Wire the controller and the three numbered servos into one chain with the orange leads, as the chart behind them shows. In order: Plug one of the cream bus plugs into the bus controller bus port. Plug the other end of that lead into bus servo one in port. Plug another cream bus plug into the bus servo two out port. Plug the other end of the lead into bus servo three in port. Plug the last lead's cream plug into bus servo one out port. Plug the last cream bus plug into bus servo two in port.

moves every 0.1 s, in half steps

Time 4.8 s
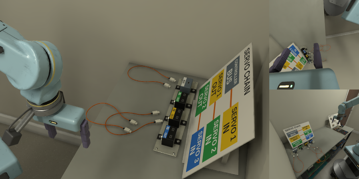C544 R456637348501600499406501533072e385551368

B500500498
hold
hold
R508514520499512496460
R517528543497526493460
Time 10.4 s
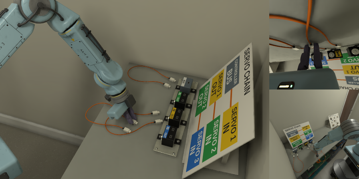C544 R500713426543587474552500585012e431603438

R500490500
R500476500498494501500
R503454501483468505500
R508436503467442509500
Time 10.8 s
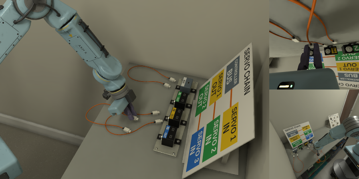C544 R501706426545585473537509592012e429599436

R519430516456424509500
R531440529451420511500
R542458541444420512500
R552474548444420512500
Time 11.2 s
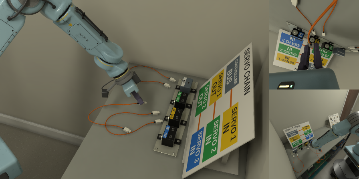C544 R508694433555579472478546586012e427593433

R557488555442422512500
R558492554440424511500
R557496555436424513500
R557496555434428513500
